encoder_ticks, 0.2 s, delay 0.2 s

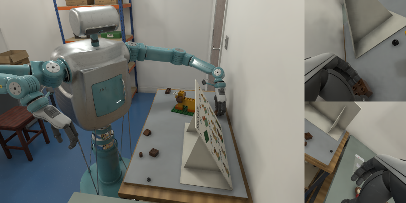R joints 59 111 -45 137 91 -50 21, 373 -370 226, 0 0 -100, 97 26 0, 43, tips 15 18 125, 21 76 125, 4 76 125. L joints 79 58 -83 57 119 -54 -61, 582 429 43, 0 0 -100, -70 72 0, 29, tips 16 -23 124, 21 -67 125, 4 -66 126. Torso joints 269. Base. Camera 967 -584 659, -59 66 -47, 76 65 -4
2717,3307,1536,3605,3083,1481,2289,43,15,18,125,21,76,125,4,76,125,2949,2708,1104,2701,3404,1439,1352,29,16,-23,124,21,-67,125,4,-66,126,269,0,0,2048

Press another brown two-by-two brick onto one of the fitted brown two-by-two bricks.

2717,3306,1536,3604,3083,1481,2288,43,15,18,125,21,76,125,4,77,125,2969,2825,1105,2886,3362,1447,1445,11,18,-46,117,20,-53,121,4,-59,123,269,0,0,2048
